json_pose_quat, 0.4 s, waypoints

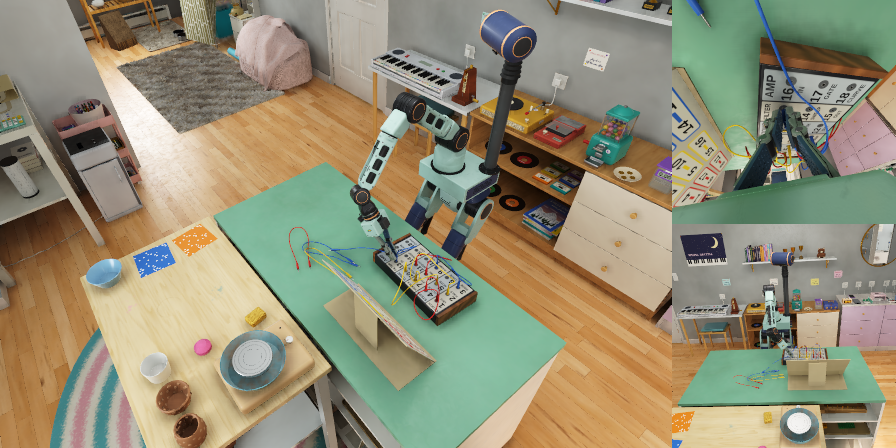R 499 173 88, -18 47 -86, -93 -36 -1, 8. Base. Camera 1296 1012 1342, -40 -61 -68, -81 59 -6
{"arm": {"position": [0.499, 0.173, 0.088], "rotation": [0.150, -0.798, 0.543, 0.215], "gripper": 0.008}, "base": [0.000, 0.000, 0.000]}

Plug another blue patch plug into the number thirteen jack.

{"arm": {"position": [0.500, 0.171, 0.078], "rotation": [0.147, -0.798, 0.544, 0.213], "gripper": 0.000}}
